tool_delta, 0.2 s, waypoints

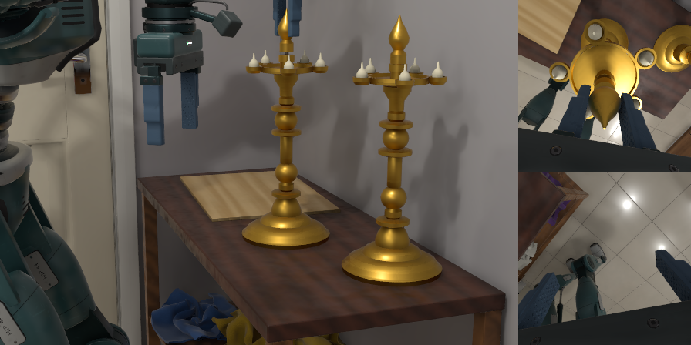R -110 180 1068, 1 100 0, -27 1 -96, 110. L 51 84 1569, 0 100 0, 54 0 -84, 33. Base. Camera 1199, 0 22 98, 100 0 0

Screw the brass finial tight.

R500500500 L500499500500501556492 B500500500
